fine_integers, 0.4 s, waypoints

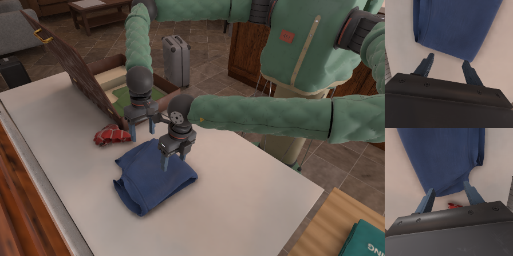R 846 -168 150, 15 8 -99, 99 -1 15, 68. L 848 6 150, 15 -9 -99, -99 0 -15, 68. Base. Camera 1146 394 736, -52 -53 -67, -72 69 1
84595,-16771,15028,21890,21702,2508,6793,84815,645,14967,-21722,21961,-2575,6804,0,0,0

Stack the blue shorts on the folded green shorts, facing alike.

77430,-18496,12260,21380,21125,2989,7558,77682,763,12202,-21188,21367,-3077,7604,0,0,1
